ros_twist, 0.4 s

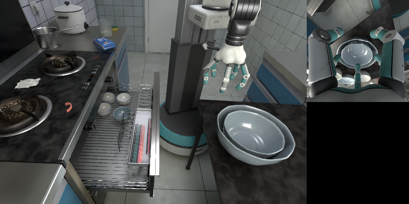R 496 -201 549, 5 2 -100, 31 95 3, 107, tips 0 -66 147, 57 -19 147, 35 48 147, -35 48 147, -57 -19 147. Camera 930 -634 906, -71 24 -66, 30 95 2

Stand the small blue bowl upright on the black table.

twist: {linear: {x: -0.136, y: -0.179, z: -0.058}, angular: {x: 0.05, y: -0.05, z: -0.50}}
gripper: {position: 0.076}
thumb: {thumb_x: 0.000, thumb_y: 0.027, thumb_z: 0.000}
index: {index_x: -0.032, index_y: 0.012, index_z: 0.000}
middle: {middle_x: -0.020, middle_y: -0.027, middle_z: 0.000}
ring: {ring_x: 0.020, ring_y: -0.027, ring_z: 0.000}
little: {little_x: 0.032, little_y: 0.012, little_z: 0.000}
